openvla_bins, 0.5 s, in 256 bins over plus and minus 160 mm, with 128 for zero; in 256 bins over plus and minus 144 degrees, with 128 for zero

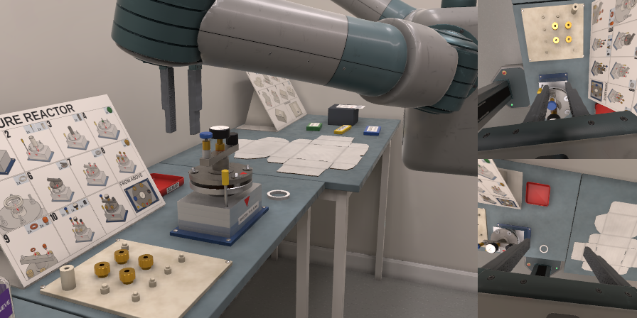R -28 -292 1228, 2 96 27, 41 -25 87, 128. L -106 -61 895, 1 96 27, -94 -9 33, 38. Base. Camera 414, -2 -96 -27

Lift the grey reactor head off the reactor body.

128 128 129 128 128 128 255 156 168 178 128 129 128 76 128 128 128
